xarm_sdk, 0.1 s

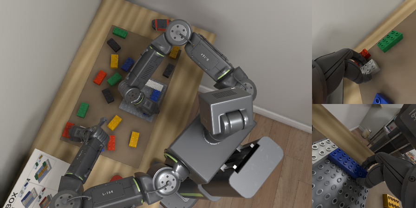R 302 -7 33, 0 0 -100, -94 -34 0, 25, tips 14 20 104, 21 57 105, 7 57 104, -9 36 48, -19 35 44. L 440 277 28, 0 0 -100, -91 -42 0, 27, tips 13 -19 104, 20 -58 105, 5 -59 105, -8 -35 47, -18 -35 43. Base. Camera 137 322 1346, 12 -27 -96, -73 -67 10
right.set_servo_cartesian([302.0, -6.9, 33.0, 179.9, -0.2, -69.9])
right.set_gripper_position(263)
right.move_thumb(13.5, 19.6, 103.9)
right.move_index(20.5, 57.1, 105.0)
right.move_middle(6.6, 57.1, 104.5)
right.move_ring(-8.7, 35.6, 47.8)
right.move_little(-18.6, 34.6, 43.7)
left.set_servo_cartesian([440.2, 277.3, 28.3, -180.0, -0.2, -65.3])
left.set_gripper_position(284)
left.move_thumb(12.8, -18.9, 104.4)
left.move_index(20.0, -58.1, 105.3)
left.move_middle(5.5, -58.6, 104.9)
left.move_ring(-8.0, -35.3, 47.4)
left.move_little(-18.3, -35.0, 42.6)
base.move(0.0, 0.0, 0.0)

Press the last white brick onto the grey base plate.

right.set_servo_cartesian([302.0, -6.6, 21.1, 179.8, -0.2, -69.8])
right.set_gripper_position(108)
right.move_thumb(18.6, 61.5, 82.0)
right.move_index(17.1, 35.2, 96.3)
right.move_middle(4.4, 36.0, 94.8)
right.move_ring(-8.7, 36.6, 46.7)
right.move_little(-18.4, 34.9, 42.4)
left.set_servo_cartesian([440.7, 277.4, 27.9, -180.0, -0.2, -65.3])
left.set_gripper_position(128)
left.move_thumb(13.9, -33.3, 100.3)
left.move_index(19.0, -49.6, 103.4)
left.move_middle(5.2, -52.5, 103.1)
left.move_ring(-8.2, -34.6, 47.3)
left.move_little(-18.1, -35.1, 42.4)
base.move(0.0, -0.1, 0.0)
